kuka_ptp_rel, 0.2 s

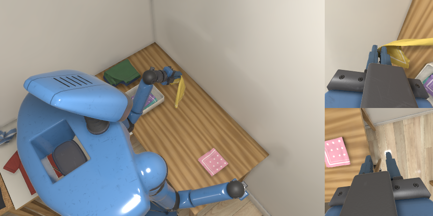R joints 34 6 119 14 -106 -26, 459 -411 959, 38 2 -92, -3 -100 -3, 34. L joints 6 12 134 6 -89 -93, 582 247 1146, 83 -2 -55, -55 -1 -83, 9. Torso joints 711. Base. Camera -26 -515 2378, 28 44 -85, 80 -60 -5

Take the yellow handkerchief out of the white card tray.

L: PTP_REL {A1 -5.74, A2 2.79, A3 -4.08, A4 -4.91, A5 -0.11, A6 3.25}
L: GRIP(0.0)
